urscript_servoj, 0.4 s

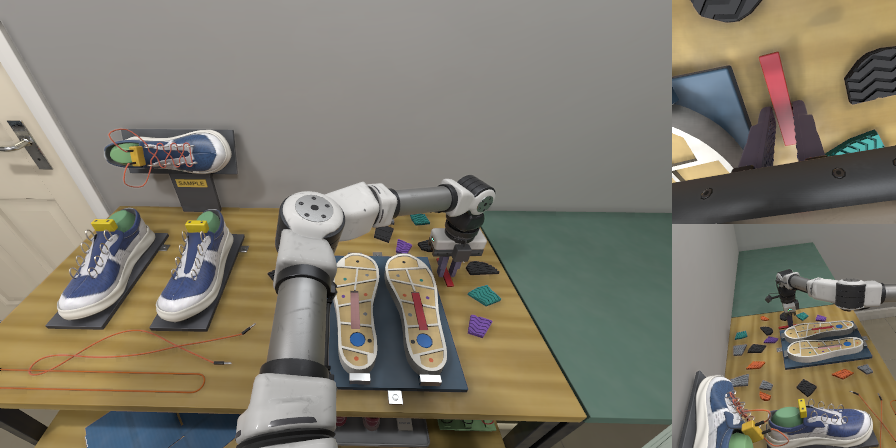R joints 17 99 102 76 79 81 -68, 605 -491 815, 0 0 -100, -39 -92 0, 19. Torso joints 564. Base. Camera 249 -35 1368, 72 -32 -62, -40 -91 0
servoj([0.2892, 1.7196, 1.7821, 1.3211, 1.3760, 1.4056, -1.1804])
rq_move(212)
set_torso([0.564])
set_base([0.000, 0.000, 0.0000])

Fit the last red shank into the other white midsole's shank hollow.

servoj([0.2864, 1.7285, 1.7758, 1.3267, 1.3702, 1.4127, -1.1832])
rq_move(227)
